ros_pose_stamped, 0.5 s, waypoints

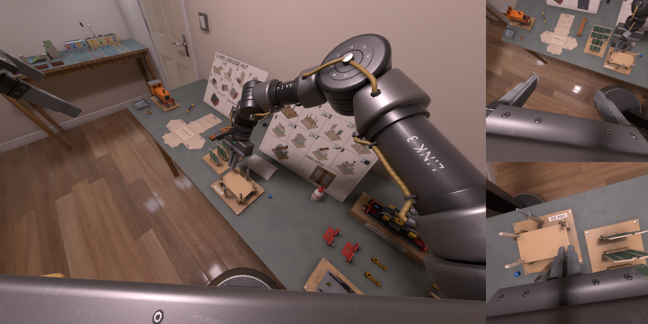R 531 65 91, -26 25 -93, 70 71 0, 5. L 404 370 441, 51 -6 -86, -55 -79 -28, 110. Base. Camera 126 5 586, 65 3 -76, 4 -100 0
right_pose: {position: {x: 0.5308, y: 0.0646, z: 0.0907}, orientation: {x: -0.372, y: -0.910, z: -0.069, w: 0.170}}
right_gripper: {position: 0.0049}
left_pose: {position: {x: 0.4035, y: 0.3703, z: 0.4409}, orientation: {x: -0.909, y: 0.319, z: -0.260, w: 0.061}}
left_gripper: {position: 0.1100}
base: {forward: 0.0000, left: 0.0000, turn_left: 0.000}

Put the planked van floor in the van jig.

right_pose: {position: {x: 0.5334, y: 0.0621, z: 0.0610}, orientation: {x: -0.369, y: -0.903, z: -0.084, w: 0.201}}
right_gripper: {position: 0.0003}
left_pose: {position: {x: 0.4045, y: 0.3692, z: 0.4409}, orientation: {x: -0.909, y: 0.319, z: -0.260, w: 0.061}}
